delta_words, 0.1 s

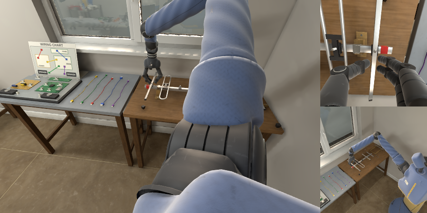R -54 551 941, -1 100 4, -99 -2 16, 18, tips 0 -21 176, 15 20 178, -15 20 178. Base. Head -63 40. Camera 653, 0 65 76, 100 0 0

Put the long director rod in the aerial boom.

R right 1 up 2 open 1t500500500i500500500m500500499
